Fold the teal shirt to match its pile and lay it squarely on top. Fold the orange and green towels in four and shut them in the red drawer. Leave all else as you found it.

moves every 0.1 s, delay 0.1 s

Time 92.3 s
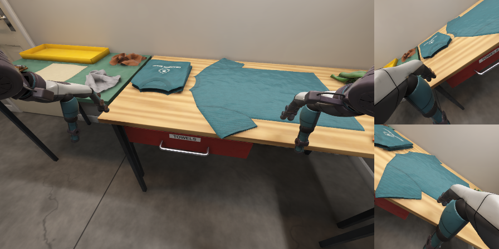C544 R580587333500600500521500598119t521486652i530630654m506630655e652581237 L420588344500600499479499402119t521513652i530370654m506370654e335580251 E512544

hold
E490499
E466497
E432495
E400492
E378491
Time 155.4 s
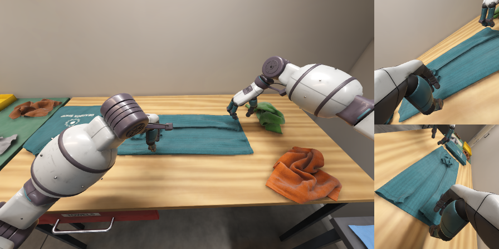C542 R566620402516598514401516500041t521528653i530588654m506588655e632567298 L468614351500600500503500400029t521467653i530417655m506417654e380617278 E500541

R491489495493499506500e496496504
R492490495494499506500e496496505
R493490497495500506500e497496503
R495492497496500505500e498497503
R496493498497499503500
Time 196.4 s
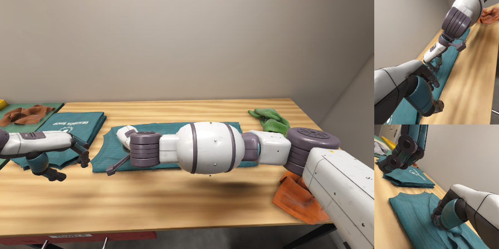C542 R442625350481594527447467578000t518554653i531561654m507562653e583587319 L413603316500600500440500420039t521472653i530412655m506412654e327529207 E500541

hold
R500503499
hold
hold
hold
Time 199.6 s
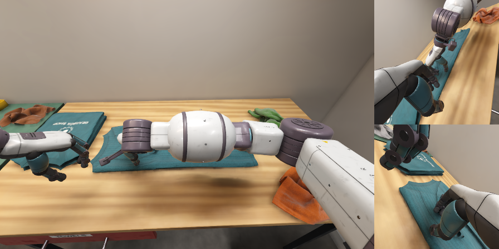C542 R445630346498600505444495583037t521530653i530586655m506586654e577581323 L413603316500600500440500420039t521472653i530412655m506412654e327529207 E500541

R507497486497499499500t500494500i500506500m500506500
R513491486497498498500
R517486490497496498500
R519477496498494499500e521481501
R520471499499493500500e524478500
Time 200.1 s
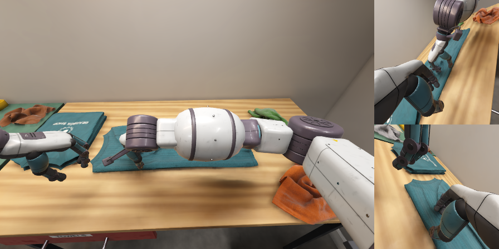C542 R450625340500600500440500580048t521524653i530592655m506592654e582579323 L413603316500600500440500420039t521472653i530412655m506412654e327529207 E500541

R521469501499493500500e525477499
R522472500499493500500
R523481501500492499500
R523489502500492500500
R524494505499492500500
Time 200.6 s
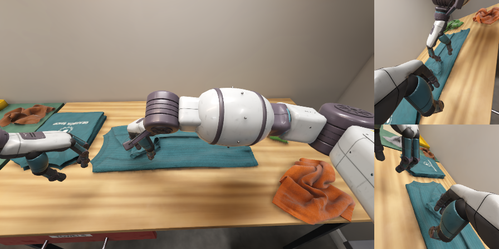C542 R462612340500600501430500571048t521524653i530592655m506592654e595568321 L413603316500600500440500420039t521472653i530412655m506412654e327529207 E500541

R525495508499492500500
R526495511500492500500e529490488
R526496513500492500500
R527496516499492500500
R527497518499492500500
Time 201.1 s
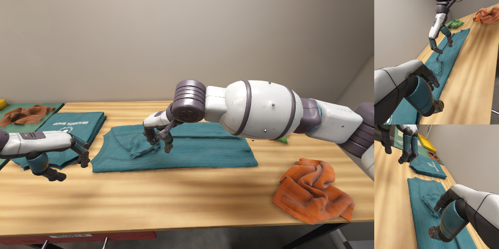C542 R476610346500600500420500560048t521524653i530592655m506592654e610564315 L413603316500600500440500420039t521472653i530412655m506412654e327529207 E500541

R528497521500492500500
R529497522500492500500
R530497525500492500500
R530498526500492500500e516492490
R531499528500492500500
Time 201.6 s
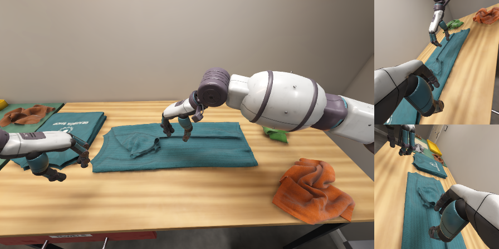C542 R491608357500600500412500547048t521524653i530592655m506592654e621562309 L413603316500600500440500420039t521472653i530412655m506412654e327529207 E500541

R531500528500492500500
R525500524499494500500
R518500518500495499500
R510500510
hold
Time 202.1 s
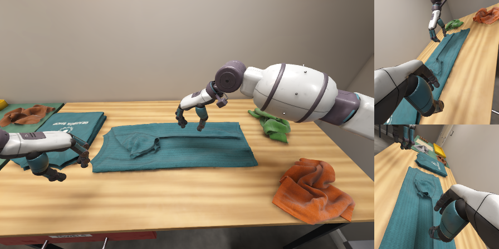C542 R504608370500600500407500536048t521524653i530592655m506592654e626560305 L413603316500600500440500420039t521472653i530412655m506412654e327529207 E500541

hold
hold
R507500504500499500500t500501500i500499500m500499500 L509500502500502500500t500503500i500497500m500497500
R515500508499497500500 L520500505500505500500t500504500
R524501513499495500500 L533501508500507500500
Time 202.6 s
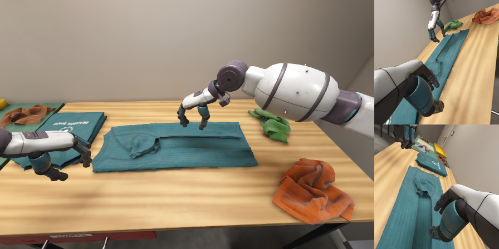C541 R506608371500600500406500535048t521524653i530592655m506592654e627560305 L416603316500600500438500422042t521473653i530410655m506411654e327530208 E500541

R529501516500493500500e508499494 L541502511500508500500
R531501518500492500500e508498494 L545502511500509500500
R531501518500493500500e506499495 L545501511500509500500
R530501517500493500500 L545502511500509500500e511538552
R529501516500493500500 L546502510500509500500e515535553
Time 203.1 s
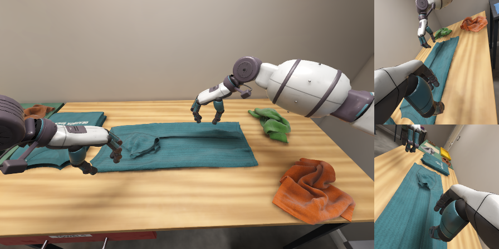C542 R522608379500600500403500522046t521525653i530591655m506591654e630560301 L438603321500600500426500432046t521475653i530409655m506409654e328549230 E500541

R527502515500492500500 L545502510500509500500e519531553
R526503514500492499500 L545503510500509500500e522530552
R524502513500493499500 L545503510500509500500e526529551
R522501512500493500500 L545503510500509500500e528526549
R521502511500493500500 L545503510500509500500e530523547
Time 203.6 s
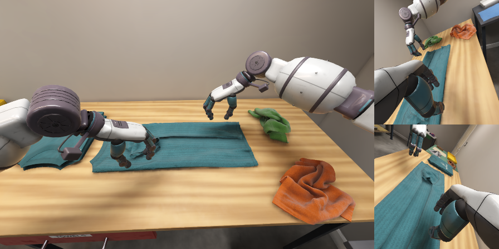C542 R536609387500600500400500508046t521525653i530591655m506591654e631561301 L462605327500600499416499446046t521475653i530409655m506409654e339566259 E500541

R519503510500493499500 L545503510501509500500e532521545
R517503509500493499500 L545504509500509500500e533519542
R515503508500494500500 L545504509500509499500e535517540
R514502507500496500500 L546503510501508499500e538515539
R513503506 L548504510501507500500e540514538
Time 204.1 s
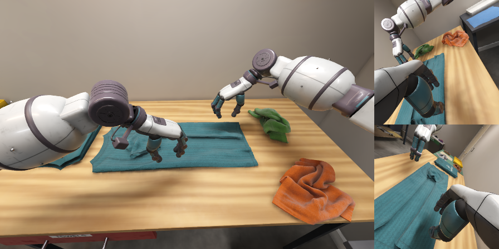C542 R545610392499600500400499496046t521525653i530591655m506591654e629561302 L487607332500600499408499460046t521475653i530409655m506409654e356577283 E500541

R513501506 L550503510500507500500e543511538
R512503506 L551503511500506499500e544510535
R512504506 L552504511500506499500
R510503505 L552504511501506500500
R510503505 L552505511501507500500
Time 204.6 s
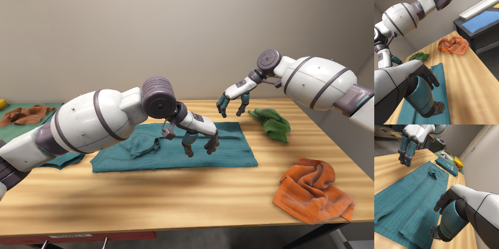C542 R551612395500600500400500495046t521525653i530591655m506591654e629562302 L514609338500600499404499472046t521475653i530409655m506409654e380583303 E500541

R510504505 L551505510501507499500
R509505504 L549506510500506499500
R508506504 L547507509500506499500e543501519
R507506504 L545508508501506499500
R507507503 L541508507501506499500
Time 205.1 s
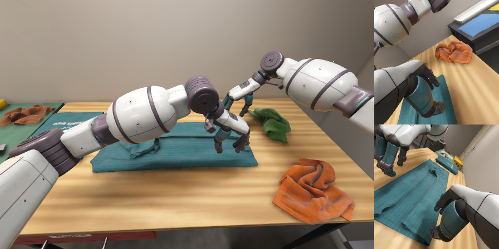C542 R556614397500600500400500495046t521525653i530591655m506591654e629563302 L541612343499600499401499484046t521475653i530409655m506409654e405586316 E500541

R506508502 L537510506501507499500
R505509501 L533511505501506500500
R503514501 L528517503500505500500
R503519501 L523522502500503499500
R502522501 L515526502500502499500
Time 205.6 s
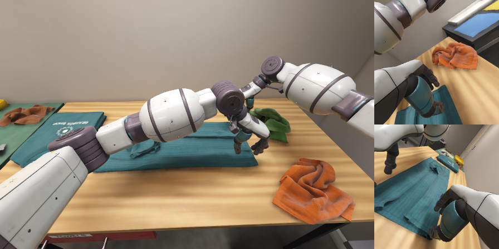C542 R559620398500600500400500495046t521525653i530591655m506591654e628565302 L559619345499600499400499495046t521475653i530409655m506409654e424588321 E500541

R501520500e499505499 L509524501
R500513499 L504515500
hold
hold
hold
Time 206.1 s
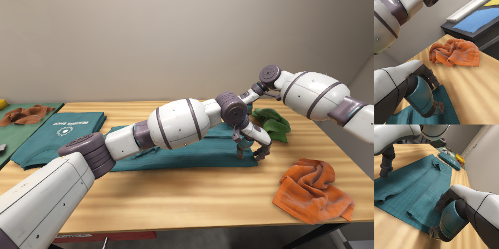C542 R560627398500600500400500495046t521525653i530591655m506591654e628568302 L562628346500600499400500496046t521475653i530409655m506409654e429593319 E500541

R499503501 L500503501
R498506501 L499506501
R498508501 L499508501
R498508501 L499507502
R498508501 L500507502
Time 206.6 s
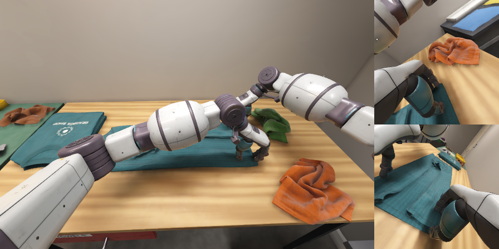C542 R559630399500600500400500495046t521525653i530591655m506591654e627569302 L562630346500600499400500496046t521475653i530409655m506409654e428594319 E500541

R499507501 L499506501
R500504500 L499504501
hold
hold
R500500500
hold
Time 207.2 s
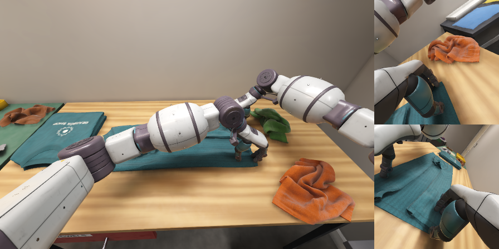C542 R558632399500600500400500495046t521525653i530591655m506591654e626570302 L562632347500600499400500496046t521475653i530409655m506409654e428595318 E500541

R500501500 L500501500
R500502500 L500502500
R500503500 L500503500
R500503500 L500503500
R500503500 L500503500
R500503500 L500504500
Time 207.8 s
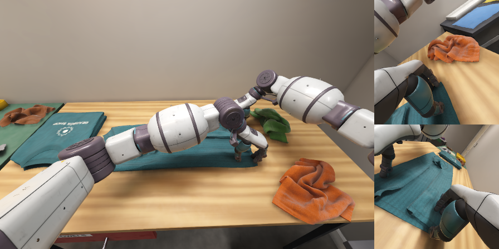C542 R558633399500600500400500495046t521525653i530591655m506591654e626571302 L562633347500600499400500496046t521475653i530409655m506409654e428595318 E500541

R500504500 L500504500
R500504500 L500504500
hold
hold
Ri500499500 Lt500499501i500501500
R500504500t500504500i500496500m500496500 Lt500495501i500505500m500503501
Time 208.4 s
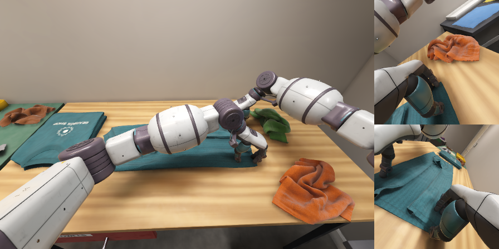C542 R558634399500600500400500495046t521525653i530591655m506591654e626571302 L562634347500600499400500496046t521476653i530409655m506409654e428596318 E500541

Rt500505500i500495500 Lt500494500i500506500m500504500
Ri500495500m500496500 L500504500t500493500i500506500m500505501
Rt500504500i500494500m500495500 Lt500493500i500506500m500505500
Rt500504500i500494500 Li500506500m500505500
Rt500504500i500494500m500495500 Lt501494500i500506500m500505500
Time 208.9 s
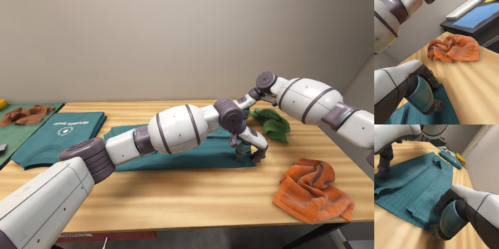C541 R558634399499600500400499495036t521530653i529586655m506585654e626572303 L562634347500600500400500496033t521469654i530416655m506415655e428596318 E500541

Rt500504500i500494500m500495500 L500503500t501493499i500507499m500505500
Rt500504500i500493500m500495500 Lt501493499i500507499m500505500
Rt500505500i500493499m500495500 L500504501t500494499i500506500m500505500
Rt500505500i500492499m500495500 Lt500495500i500504500m500505500
R502504501t500505500i501493499m500495500 Li500505500m500505500
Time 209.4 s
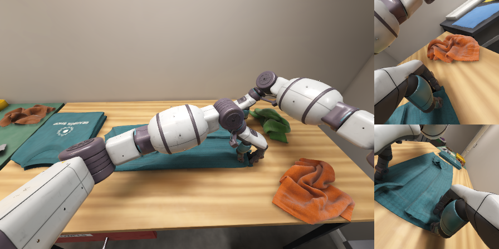C541 R558634399499600500400499495023t521535653i529579655m506578654e626572303 L562634347500600499400500496018t521463653i530425655m506423654e428596318 E500541

Rt500505500m500495500 Lt500495500i500506500m500505500
Rt500505500i500494500m500495500 Lt500494500m500505500
Rt500505500m500495500 Lt500494500i500506500m500505500
Rt500506500i500494500m500495500 Lt500493499i500507499m500505500
Rt500506500i500493500m500495500 Lt500497499i500507499m500505500
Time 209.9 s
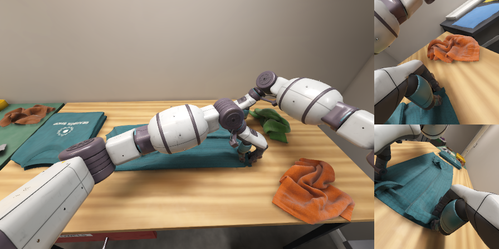C541 R558634399499600500400499495011t522541654i530573655m506572655e626572303 L562634347500600499400500496008t521459654i530431655m506429655e428596318 E500541

Rt500507499i500493499m500494499 Li500505499m500506500
Rt500507499i500498499m500494499 Li500502499m500506499
Rt500503499m500493499 Lt500495499i500503499m500502499
Rt500504499i500497499m500498499 Lt502479494i499513495m501505497
Rt501519493i499486495m500494496 Lt504466487i498522491m501510495
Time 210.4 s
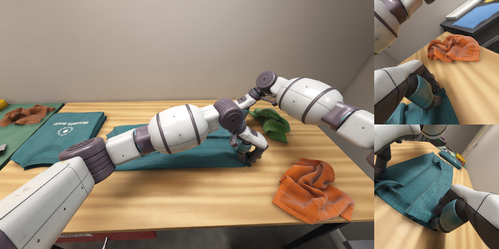C541 R558634399499600500400499495005t522544654i530570655m506567656e626572303 L562634347500600500400500496006t521460654i530433655m505433655e428596318 E500541

R501504500t503532487i499477491m500490494 Lt505458481i498527487m501513493
Rt505540481i499473487m501486492
Li493521490
Ri498474488 Lt507462483i496523488m501512494
Li497524488
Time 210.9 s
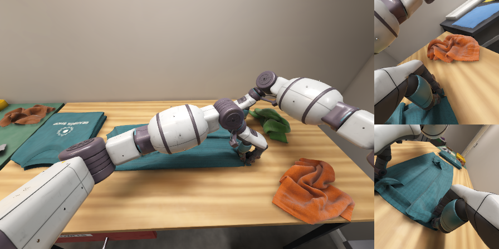C541 R558634399500600500400500495002t522546653i529567655m506568655e626571303 L562634347500600499400500496000t518455653i531437655m506434654e428596318 E500541

R501504501m500486493 Lt508461483i497525488
hold
Lm501513494
hold
Li497525487
R501505500 Lt508460482i497526487m502513494
hold
R501504500 L500504501
hold
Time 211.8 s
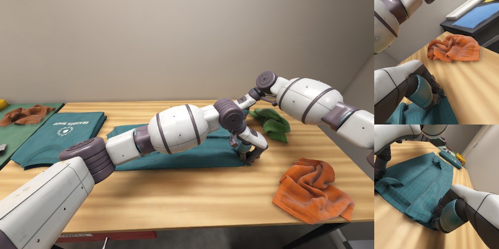C541 R558634399500600500400500495001t522546654i530567655m505568655e626572303 L562634347500600500400500496000t518455653i530438655m505435654e428596318 E500541

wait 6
R500500500 L499500500
R499494500500500499500 L498495500500500500500
R497487501 L496488501500500499500
R495481500500500498500 L494482501500499498500m502513493
R493479499 L493479500
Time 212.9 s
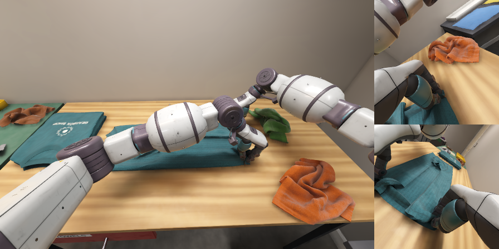C542 R557630399501600500400501496001t522546654i530567655m505567655e626570302 L561630346501600500400501496000t518455653i530437655m505435654e427595318 E500541

R492479499 L492480499501500499500
R492481500500500499500 L492480500501500499500
R492482500e498489506 L491481500500500498500
R490482500500500499500 L490482500
R489482500500500499500 L488484500500500499500
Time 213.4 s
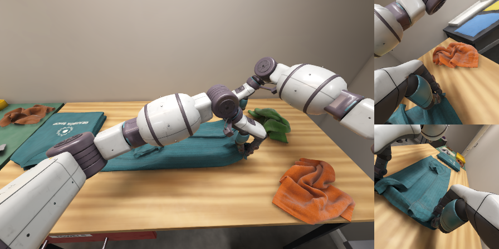C542 R553619399503600500400503495001t522546654i530567655m505567655e626565304 L556619346504600500400504495000t518455653i530437655m507435654e422592318 E500541

R487483499500500499500 L487483499500500499500
R486483500500500499500i498474487 L486484499500500498500
R485484499 L485484499
R485485499499500499500 L485485500500500499500e485492499
R487488500 L488488500500500499500e487492499
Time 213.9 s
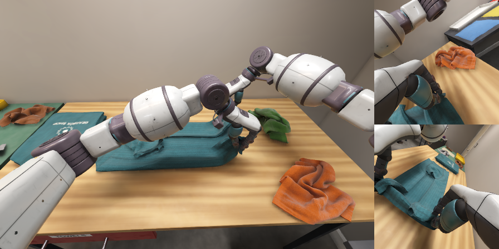C542 R546610398505600500400505495001t522546654i531567655m505567655e624562307 L549611346507600501400507495000t518455653i530437655m507435654e415589318 E500541

R491492500t504540481 L491491500
R495497499 L495496499
hold
hold
hold
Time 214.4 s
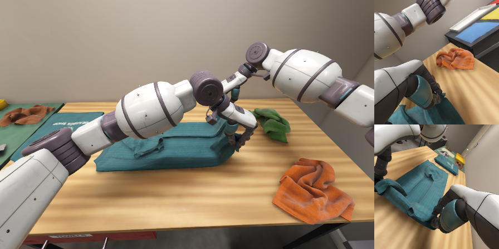C542 R543608398505600499400505495001t522546654i531567655m505567655e622560308 L546608346507600501400507495000t518455653i530437655m507435654e411587318 E500541

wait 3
R500500500
R496496500501500499500 L496496500500500499500
R491491500 L491491500
R484485499 L484485500500500498500
R480482499500500499500e492489508 L480482499500500497500
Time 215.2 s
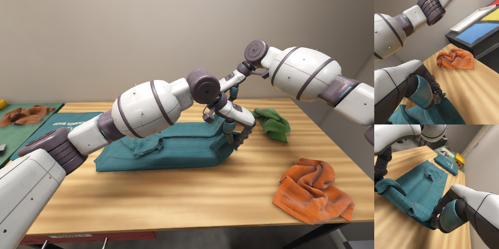C542 R540605398506600500400506496001t522546654i531567655m505567655e621559309 L543605346508600501400508495000t518455653i530437655m507435654e409587317 E500541

R478481499500500498500 L477482499499500497500
R478482499 L477482499499501497500
R477483499500500499500 L477484499500501497500
R477485499500500499500 L478486498500500498500
R476486498 L477487499500500498500
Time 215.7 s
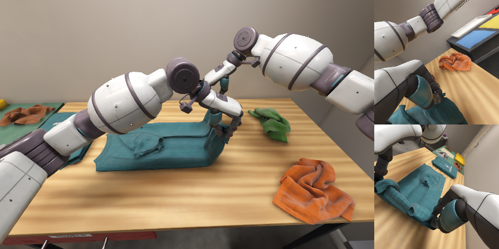C542 R529596397509600500400509496001t522546654i531567655m505567655e616554313 L532595346514599501401514496000t518455653i530437655m507435654e399585313 E500541

R476487498501500499500e488490508 L476487499500500497500
R476490499 L475490499499500497500
R475491499500500499500 L475492499499500498500
R475494499500499498500 L475494499500500498500
R474493499 L474494499500500497500
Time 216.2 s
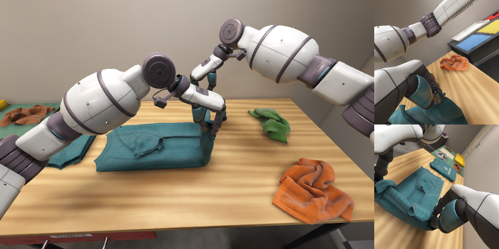C542 R516590397511599501401511496001t522546654i531567655m505567655e609551318 L519590345519598500402519495000t518455653i530437655m507435655e387584308 E500541

R473494499500500499500e484493509 L473494499500500497500e475498484
R473494498 L472494499500500497500
R473494498500500499500 L472495498500500497500
R472495499501500499500 L472496498500500497500
R472496499501500498500 L472497499500501497500
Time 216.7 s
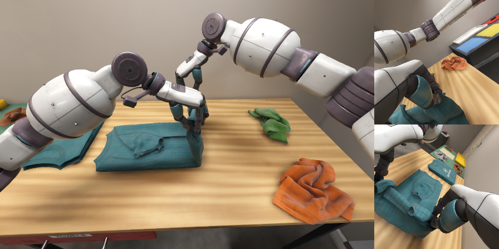C542 R501587396513599501401513495001t522546654i531567655m505567655e599547323 L504587344525597501403525495000t518455653i530437655m507435655e375584299 E500541

R472497499e480492508 L472497499500501497500
R472498499500500499500 L473498499499500497500
R473499499500500499500 L473499498499500497500
R473501498500500499500 L473501498500500498500
R473502498 L473503499500500498500e480497478
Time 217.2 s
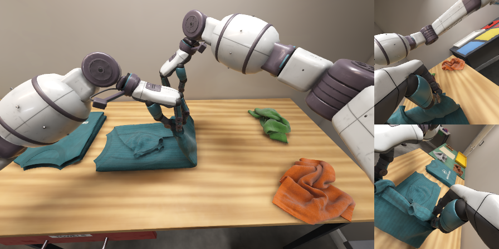C542 R487585396515599501401515495001t522546654i531567655m505567655e588545327 L490585344531595501405531495000t518455653i530437655m507435655e364585288 E500541

R473504499500500499500 L473504499500500498500
R473506499 L473506499500500497500
R473508499501500499500 L473508499500500497500
R473508499501500498500 L473509499500500498500
R473509499e476498505 L473509498500500498500
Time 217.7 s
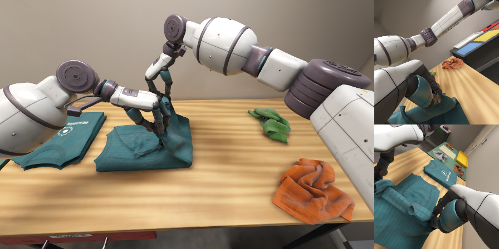C542 R472589395517598502402517496001t522546654i531567655m505567655e576545330 L475589343535594501407535495000t518455653i530437655m507435655e354585275 E500541

R474510498500500499500e478499504 L474510498500500497500
R475510499e479501503 L474511499500500497500
R474511499501500499500 L475512499499501498500m500514493
R476512499 L475511499500501498500
R476512498500500499500 L476512499500500498500
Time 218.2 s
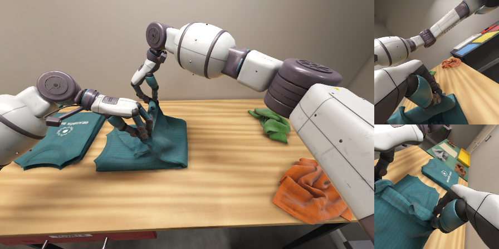C542 R458594394520598502402520496001t522546654i531567655m505567655e564545332 L462594342540592501408540496000t518455653i530437655m506435655e347585263 E500541

R477512499500500499500 L477512499500500498500e489496480
R476513499 L477514499500500498500e490495481
R477515499501500499500 L477515499500500498500
R478517499500500498500 L477516499500500498500
R478518499500500498500 L478517499500500498500
